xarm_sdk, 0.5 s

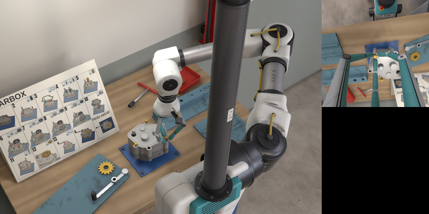R 395 -145 124, 0 0 -100, 58 81 0, 16, tips 0 -14 199, 13 7 200, -12 7 199. Base. Camera -408 406 1342, 56 -37 -74, -54 -84 1
arm.set_servo_cartesian([395.4, -145.3, 123.8, 179.9, 0.0, 144.5])
arm.set_gripper_position(77)
arm.move_thumb(0.0, -14.2, 199.4)
arm.move_index(12.6, 7.1, 199.8)
arm.move_middle(-12.3, 7.0, 199.5)
base.move(0.0, 0.0, 0.0)

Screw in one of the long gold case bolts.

arm.set_servo_cartesian([395.7, -145.7, 121.9, 179.8, 0.1, 144.5])
arm.set_gripper_position(26)
arm.move_thumb(0.0, -9.2, 199.4)
arm.move_index(7.6, 4.1, 199.8)
arm.move_middle(-8.3, 5.0, 199.5)
base.move(0.0, 0.1, 0.0)
